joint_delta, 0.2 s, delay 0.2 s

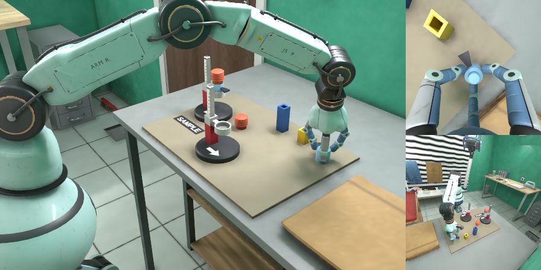R joints 39 54 56 19 59 45, 536 -394 45, 17 8 -98, -4 -100 -9, 35, tips 0 -24 147, 22 13 147, -22 13 146. Torso joints 227. Base. Camera -312 -800 639, 61 61 -52, 69 -72 -3

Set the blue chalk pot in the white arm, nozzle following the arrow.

R500500500500500500482t500514494i484490493m516491493
